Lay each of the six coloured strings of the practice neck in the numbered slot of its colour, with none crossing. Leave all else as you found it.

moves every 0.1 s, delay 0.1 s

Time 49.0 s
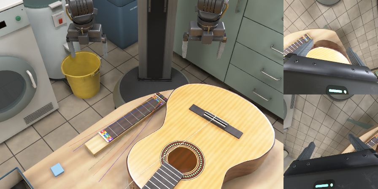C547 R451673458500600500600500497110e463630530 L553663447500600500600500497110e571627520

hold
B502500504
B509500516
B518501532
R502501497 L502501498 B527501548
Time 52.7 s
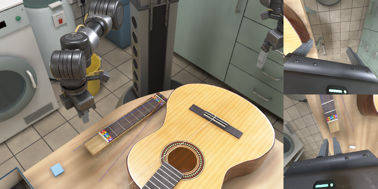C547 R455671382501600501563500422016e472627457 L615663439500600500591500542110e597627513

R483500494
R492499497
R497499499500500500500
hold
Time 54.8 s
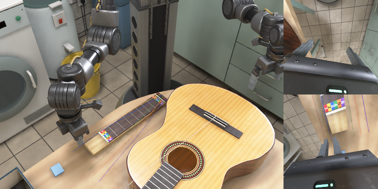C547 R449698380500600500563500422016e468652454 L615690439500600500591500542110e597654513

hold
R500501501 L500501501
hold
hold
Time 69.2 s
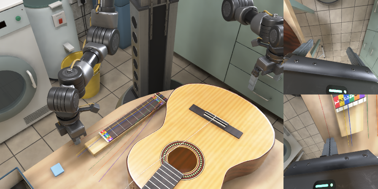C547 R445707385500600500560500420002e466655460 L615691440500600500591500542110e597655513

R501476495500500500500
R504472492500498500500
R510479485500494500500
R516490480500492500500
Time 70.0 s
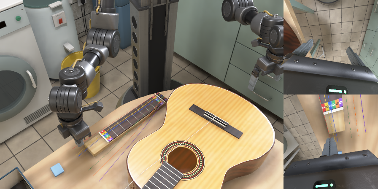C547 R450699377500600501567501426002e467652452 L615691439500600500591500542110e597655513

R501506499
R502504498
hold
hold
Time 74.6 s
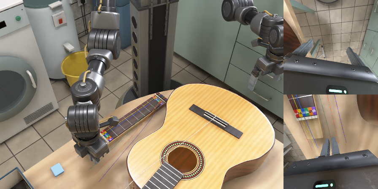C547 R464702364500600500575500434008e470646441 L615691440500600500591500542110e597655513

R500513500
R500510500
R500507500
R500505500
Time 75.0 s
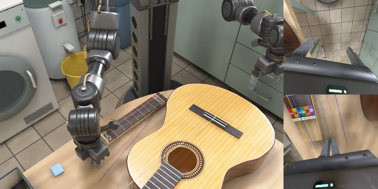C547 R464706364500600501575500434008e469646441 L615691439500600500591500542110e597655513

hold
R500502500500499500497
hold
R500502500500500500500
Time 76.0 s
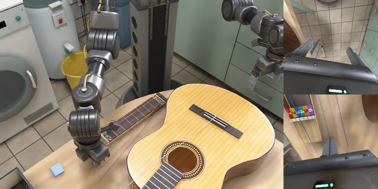C547 R464707364500600500575500434001e469646441 L615691440500600500591500542110e597655513

R500494500500499500500
R499487500500498500500
R499481500
R494478504500501500500
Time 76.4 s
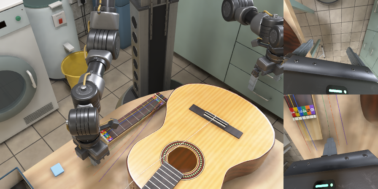C547 R463705364500600500576500435000e469646441 L615691439500600500591500542110e597655513

R486477511500505500500
R481484517500507500500
R482495518500508500500
R486504514500506500500
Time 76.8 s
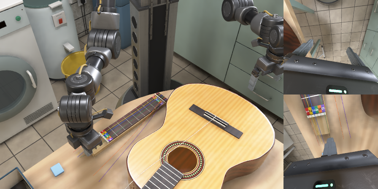C547 R458696369500600500572500430000e469648445 L615691440500600500591500542110e597655513

R492508508501504500500
R496510503
R499510500
R499508501
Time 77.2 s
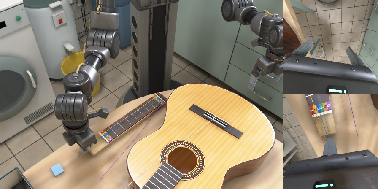C547 R455700372500600500568500427000e468650448 L615691439500600500591500542110e597655513

R499504501
R499502501
hold
hold
R499500500
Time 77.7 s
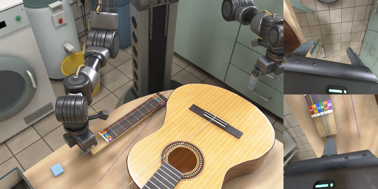C547 R455701372500600501568500427000e468650448 L615691440500600500591500542110e597655513

hold
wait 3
R499501501
hold
R499501501
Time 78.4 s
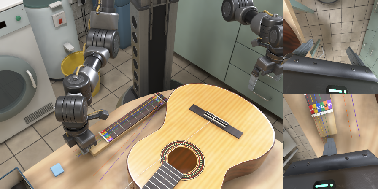C547 R455702372500600501568500427000e467650448 L615691440500600500591500542110e597655513

R499500500
hold
hold
R499494500
R499489499
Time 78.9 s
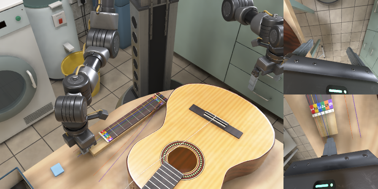C547 R454702372500600501568500427000e467650448 L615691440500600500591500542110e597655513

R501491497
R502497496
hold
hold
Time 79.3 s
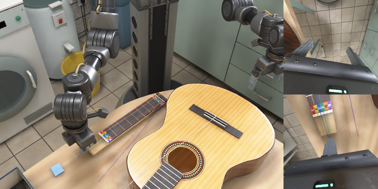C547 R455699372500600500568500427000e468649448 L615691440500600500591500542110e597655513

hold
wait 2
R500504500
R499508500
R499507501
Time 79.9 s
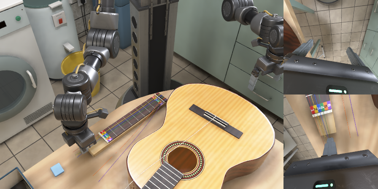C547 R455699371500600501568500427000e468649447 L615691440500600500591500542110e597655513

R498504501
hold
hold
hold
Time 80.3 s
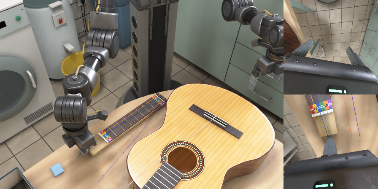C547 R454702372500600501568500427000e467650448 L615691440500600500591500542110e597655513

hold
R500500499
R501501499499500500510
R501501499499500500507
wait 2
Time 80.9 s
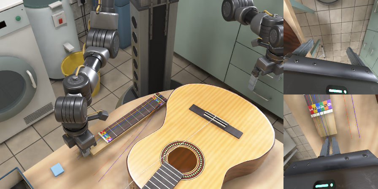C547 R454702371500600500568500427009e467650448 L615691440500600500591500542110e597655513

hold
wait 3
R500493500
R501488499500500500505
R508487493500497500500
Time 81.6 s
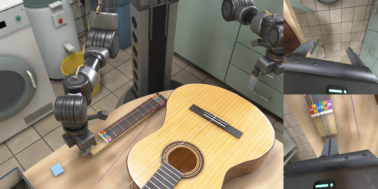C547 R454700371500600500568499427004e467650448 L615691439500600500591500542110e597655513

R517493485500494500500
R525500477501491500500
R529506474500490500500
R524510478500492500500
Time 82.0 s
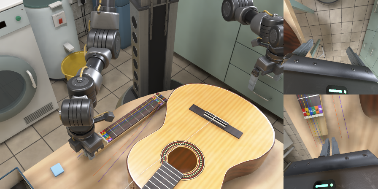C547 R462698365500600500574500433008e469647443 L615691440500600500591500542110e597655513

R516510486500495500500
R507506494
R503502498
hold
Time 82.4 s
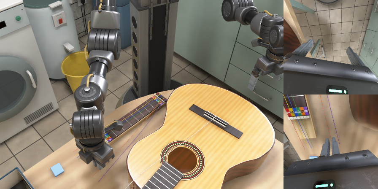C547 R467702360500600501578500438008e471643437 L615691440500600500591500542110e597655513

hold
R500505500
R500511501
R500512501
R500510500
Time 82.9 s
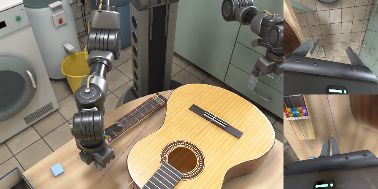C547 R468704360500600501578500438008e470642437 L615691440500600500591500542110e597655513

R500507500
R500505500
R500503500
hold
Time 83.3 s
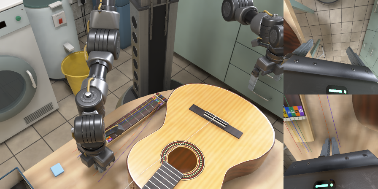C547 R468707360500600501578500438008e470642436 L615691440500600500591500542110e597655513

R500502500
hold
R500502500500500500497
hold
hold
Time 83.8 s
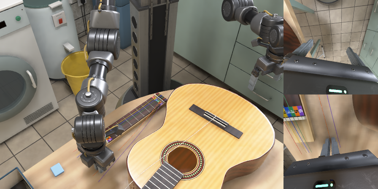C547 R467707360500600500578500438002e470642436 L615691440500600500591500542110e597655513

hold
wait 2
R500502500500500500496
hold
hold
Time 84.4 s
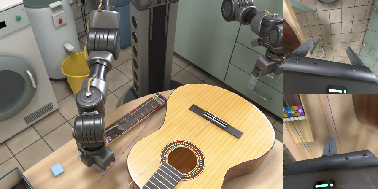C547 R467707360500600500578500438000e470642436 L615691440500600500591500542110e597655513

hold
R500496500
R499490500500499500500
R498481500
R495477503
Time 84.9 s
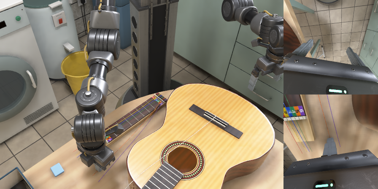C547 R467706360500600500579500438000e470643437 L615691439500600500591500542110e597655513

R486477512500504500500
R476482520500509500500
R474492522500511500500
R479501519501510500500
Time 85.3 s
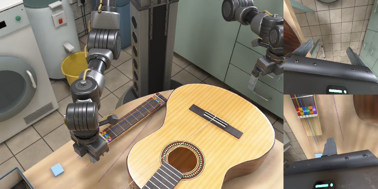C547 R462697364500600500575500434000e470646441 L615691440500600500591500542110e597655513

R487507513501506500500
R493509507500504500500
R497510503
R499509501
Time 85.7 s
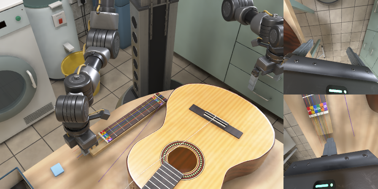C547 R456699369500600500568500427000e468649446 L615691440500600500591500542110e597655513

R499506500
R499504501
hold
hold
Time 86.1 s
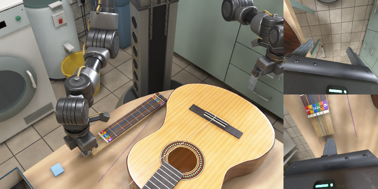C547 R456701370500600500568500427000e468649446 L615691440500600500591500542110e597655513

hold
hold
R501500499500500500510
R501500499500500500507
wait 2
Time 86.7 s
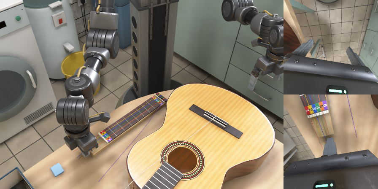C547 R456702370500600500568500427002e468649446 L615691440500600500591500542110e597655513

hold
hold
R500500500
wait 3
R500494500
R501489499500500500509
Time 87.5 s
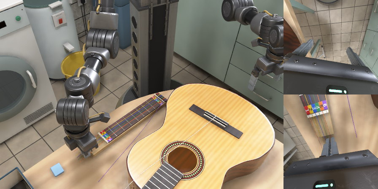C547 R456702369500600500568500427004e468649446 L615691440500600500591500542110e597655513

R506488495500499500500
R513492489500498500500
R522497481500497500500
R527501475500496500500
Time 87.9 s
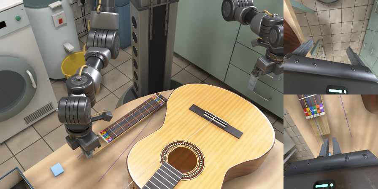C547 R459698367500600500569500428013e469648444 L615691440500600500591500542110e597655513

R529505474500496500500
R525508478500496500500
R519509484
R511507489
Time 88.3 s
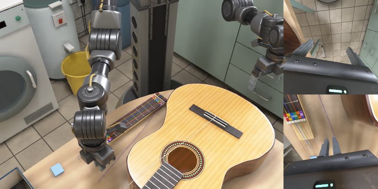C547 R469700358500600500573500431013e472642435 L615691439500600500591500542110e597655513

R505504495
R502502499
hold
R500500500
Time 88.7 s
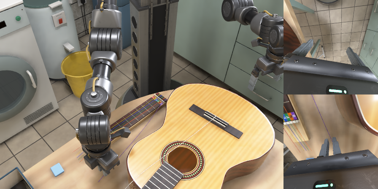C547 R472702355500600500573500432013e473639432 L615691440500600500591500542110e597655513

hold
R500503500
R500508500
R499511501
R499510501
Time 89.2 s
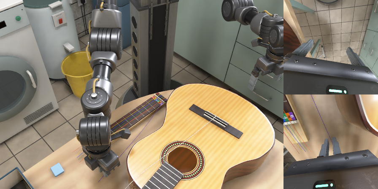C547 R472703355500600500573500432013e473639432 L615691440500600500591500542110e597655513

R500508500
R501506500
R500504500
R500502500
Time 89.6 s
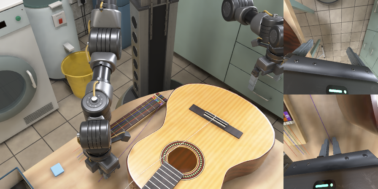C547 R472707355500600500573500432013e472638432 L615691440500600500591500542110e597655513

R500502500
hold
hold
R500502500500500500487
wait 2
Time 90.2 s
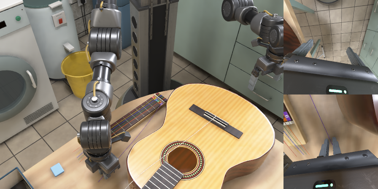C547 R472707355500600500573500432013e472638432 L615691440500600500591500542110e597655513

hold
hold
hold
hold
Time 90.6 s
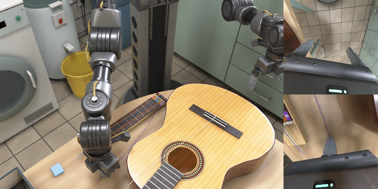C547 R472707355500600500573500432000e472638432 L615691440500600500591500542110e597655513

hold
R500495500500497500500
R499488500500493500500
R496479500500491500500
R491475504500492500500
R480477515500500500500
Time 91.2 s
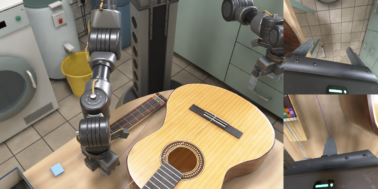C547 R471703355500600500578500437000e472639433 L615691439500600500591500542110e597655513

R470484525501509500500
R468494527501513500500
R474502523500512500500
R484508516500508500500
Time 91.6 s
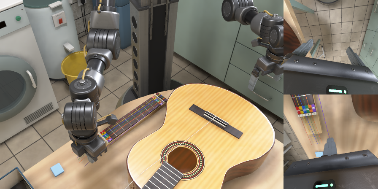C547 R461696363500600500574500432000e469645440 L615691440500600500591500542110e597655513

R491509509500505500500
R496510503
R498510501
R499507501
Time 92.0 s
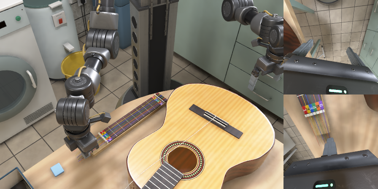C547 R457700367500600500568500427000e468648444 L615691440500600500591500542110e597655513

R499503501
R499501501
hold
hold
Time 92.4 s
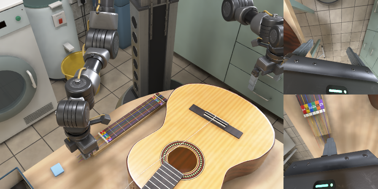C547 R456701368500600500568500427000e468648445 L615691440500600500591500542110e597655513

hold
R500499499
R501499499500500500510
R500499499500500500507
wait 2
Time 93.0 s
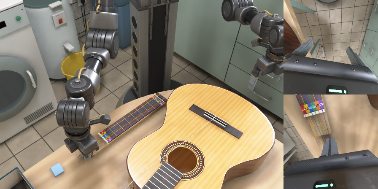C547 R457701367500600500568500427010e468648444 L615691440500600500591500542110e597655513

hold
hold
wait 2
R501492501
R500483501500500500540
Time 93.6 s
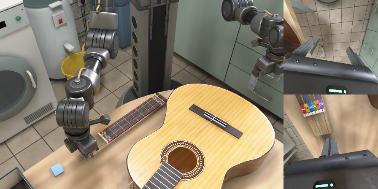C547 R456701367500600500568500427004e467648444 L615691440500600500591500542110e597655513

R500473503500500500540
R499467506500500500540
R499459510500500500540
R498457514501500500540e508500500
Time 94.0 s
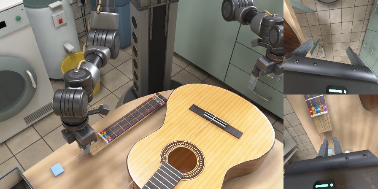C547 R456690369500600499568499427026e468648445 L615691440500600500591500542110e597655513

R498465513501500500527e506500500
R499479508e493501502
R500492503e488501503
hold
